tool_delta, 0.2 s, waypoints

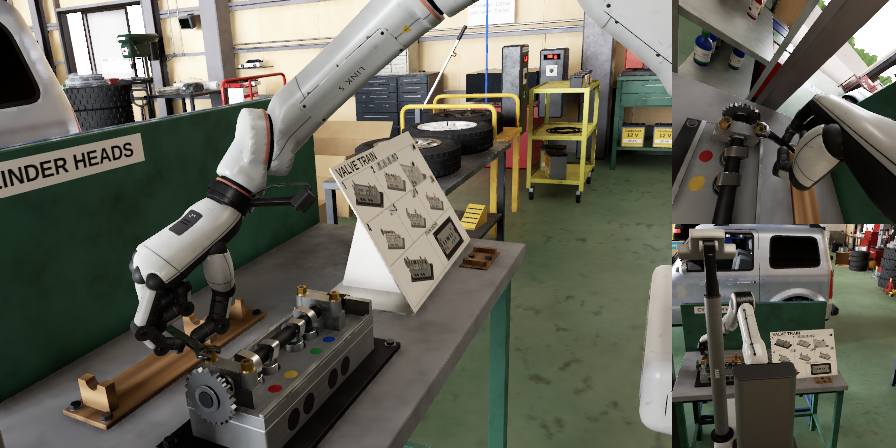R -218 367 680, -9 100 -1, -78 -8 -63, 0, tips 25 52 154, 26 82 156, 9 64 89, -14 62 79, -31 59 72. Base. Camera 476, -2 29 96, 100 6 0

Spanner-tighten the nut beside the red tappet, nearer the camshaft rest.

R500491499502498517501t501510495i502488494m500500500r500500500l501500500 B499500500
